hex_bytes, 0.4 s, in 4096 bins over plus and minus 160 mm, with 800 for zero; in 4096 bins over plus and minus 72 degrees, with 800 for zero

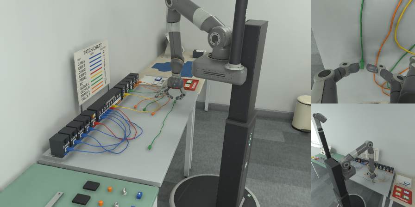R 141 783 1900, -3 99 12, -96 -6 28, 16, tips 0 -21 158, 30 125 157, 0 19 161, -30 125 157. Base. Camera 820, 0 40 92, 100 -1 0

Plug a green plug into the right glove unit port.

83B7ED957800800800E47800800800800800800800800800800800800800800800
